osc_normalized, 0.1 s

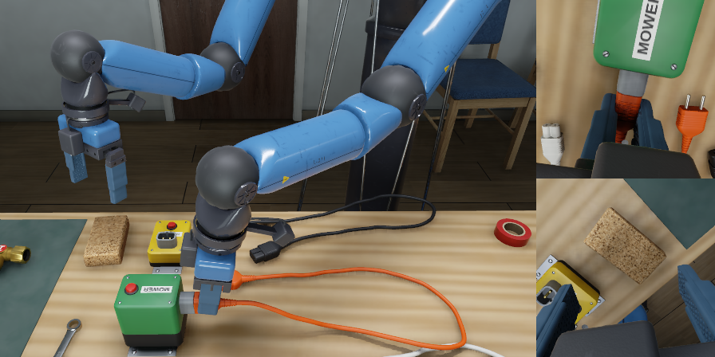R 626 -261 141, 10 -1 -99, 0 -100 1, 94. L 673 23 76, 9 -14 -99, -82 -57 0, 19. Camera 980 328 599, -68 -45 -58, -55 83 0

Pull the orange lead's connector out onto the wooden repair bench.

[0.000, -0.004, 0.000, 0.000, 0.000, 0.000, -1.00, -0.010, 0.013, 0.000, 0.000, 0.000, 0.000, 1.00]
